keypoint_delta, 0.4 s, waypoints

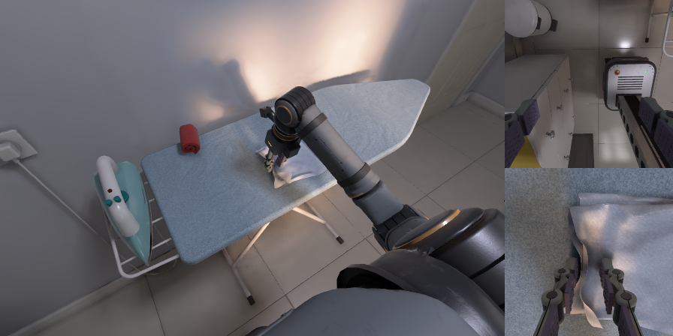R 64 534 461, -10 98 18, 87 0 49, 25. L -469 304 45, 0 100 0, 85 0 52, 106. Camera 1436, 0 77 64, 100 0 0

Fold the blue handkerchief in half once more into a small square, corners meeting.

R500500501508500504493500495 L500500500500500500500500500
